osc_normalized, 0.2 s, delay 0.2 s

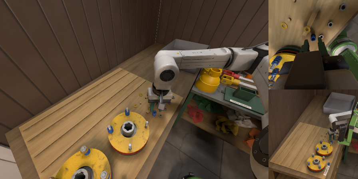R 588 -163 892, 0 0 -100, -77 -63 0, 32. Base. Camera 493 130 1302, 44 -56 -70, -79 -62 0

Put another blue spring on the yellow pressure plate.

[-0.003, 0.003, -0.085, 0.000, 0.000, 0.000, 0.32, 0.000, 0.000, 0.000]
